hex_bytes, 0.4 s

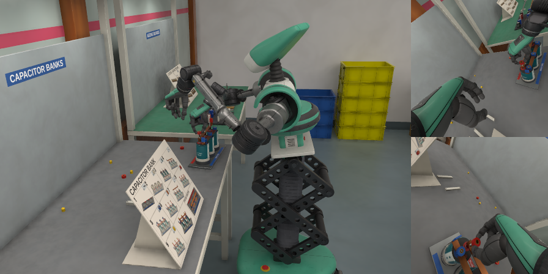R -49 610 1686, 0 100 -1, -97 -1 -26, 8, tips 16 29 123, 16 61 125, 7 45 63, -10 43 56, -22 42 51. L -117 450 1438, 0 100 1, 64 1 -77, 20, tips 15 -29 124, 24 -65 125, 6 -64 125, -10 -40 66, -21 -39 59. Base. Camera 784, -1 36 93, 100 3 0

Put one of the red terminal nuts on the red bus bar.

8047F8880800800800FFF800800800800800800800800800800800800800800800800800800800800800CA6800800800800800800800800800800800800800800800800800800
